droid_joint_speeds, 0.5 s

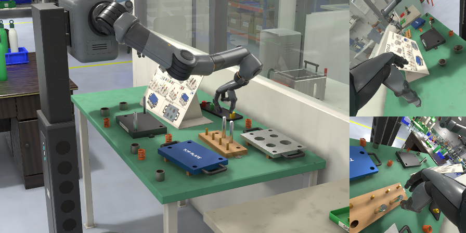R joints 39 44 -36 74 94 -96 -98, 538 -241 149, -1 0 -100, -56 83 1, 36, tips 17 20 123, 26 73 124, 6 73 124, -13 40 66. L joints -4 59 21 93 97 -99 -75, 420 499 253, -1 -1 -100, -26 96 -1, 96, tips 17 13 122, 29 -106 123, 6 -107 125, -18 -107 121. Torso joints 820. Base. Camera -492 -2001 828, 39 86 -33, 91 -42 -1

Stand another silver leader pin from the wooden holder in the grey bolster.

[-0.02, -0.07, -0.04, -0.12, -0.06, 0.06, -0.10, 0.75, 0.000, 0.011, 0.000, 0.000, -0.015, 0.000, 0.000, -0.015, 0.000, 0.000, 0.000, 0.000, 0.00, 0.00, 0.00, 0.00, 0.00, 0.00, 0.00, 0.00, 0.000, 0.000, 0.000, 0.000, 0.000, 0.000, 0.000, 0.000, 0.000, 0.000, 0.000, 0.000, 0.000, 0.000, 0.000, 0.000]
